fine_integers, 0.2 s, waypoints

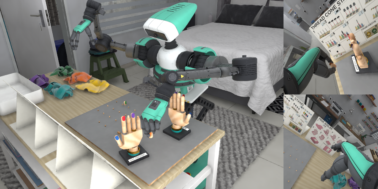R 461 -302 1193, 0 -1 -100, 100 0 0, 96, tips 15 -12 123, 21 106 124, 4 106 125, -13 107 122, -28 104 102. L 597 325 977, 2 0 -100, -100 -8 -2, 5, tips 15 -31 124, 16 -57 126, 7 -45 63, -10 -43 56, -22 -42 51. Base. Camera 1127 875 1512, -60 -67 -44, -72 69 -6
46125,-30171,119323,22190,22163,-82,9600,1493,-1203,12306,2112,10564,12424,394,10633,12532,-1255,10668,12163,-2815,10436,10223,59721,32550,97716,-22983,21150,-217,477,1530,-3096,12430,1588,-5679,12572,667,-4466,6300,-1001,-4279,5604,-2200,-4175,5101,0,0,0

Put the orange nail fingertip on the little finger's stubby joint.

46149,-30216,119243,22218,22205,-1,9600,1492,-1200,12307,2112,10562,12425,393,10631,12533,-1256,10666,12164,-2816,10434,10224,59371,31349,99010,-24648,19169,-189,0,1643,-4504,12033,1777,-4335,12109,658,-4454,6374,-1011,-4255,5672,-2164,-4176,5097,52,-17,1
